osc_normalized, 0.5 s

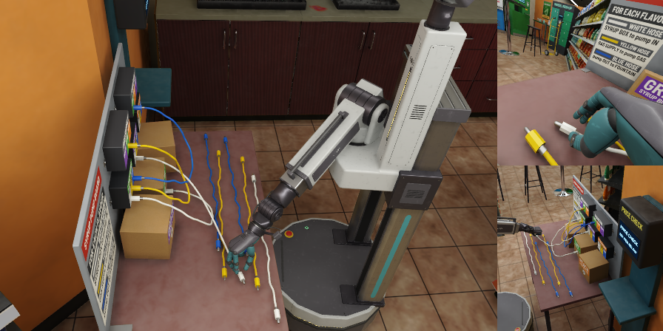R 445 447 788, -2 36 -93, 90 41 14, 23, tips 15 28 122, 24 66 123, 6 67 123, -9 31 78, -18 33 70. Base. Camera 466 1374 2095, -2 -75 -66, -100 -3 6

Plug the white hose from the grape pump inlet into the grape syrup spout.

[-0.010, -0.001, -0.128, 0.000, 0.000, 0.000, 0.50, 0.000, 0.000, 0.000, 0.000, 0.000, 0.000, 0.000, 0.000, 0.000, 0.000, 0.000, 0.000, 0.000, 0.000, 0.000, 0.000, 0.000, 0.000]
